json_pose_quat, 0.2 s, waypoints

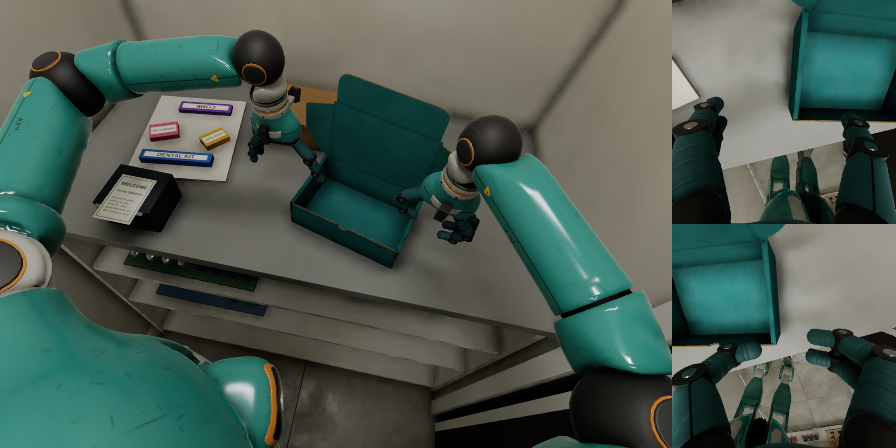R 553 -34 152, 12 12 -99, 25 -97 -8, 44, tips 0 -31 130, 12 30 131, -12 30 131. L 477 252 147, 14 -4 -99, 26 -96 7, 126, tips 0 75 146, 12 -74 147, -12 -74 147. Base. Camera 156 -113 667, 45 32 -83, 66 -75 7
{"right": {"position": [0.553, -0.034, 0.152], "rotation": [0.051, -0.989, -0.121, -0.068], "gripper": 0.044, "thumb": [0.000, -0.031, 0.130], "index": [0.012, 0.030, 0.131], "middle": [-0.012, 0.030, 0.131]}, "left": {"position": [0.477, 0.252, 0.147], "rotation": [0.027, 0.989, 0.132, 0.065], "gripper": 0.126, "thumb": [0.000, 0.075, 0.146], "index": [0.012, -0.074, 0.147], "middle": [-0.012, -0.074, 0.147]}, "base": [0.000, 0.000, 0.000]}

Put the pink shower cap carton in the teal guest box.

{"left": {"position": [0.476, 0.256, 0.142], "rotation": [0.025, 0.989, 0.127, 0.065], "thumb": [0.000, 0.069, 0.146], "index": [0.012, -0.068, 0.147], "middle": [-0.012, -0.068, 0.147]}}
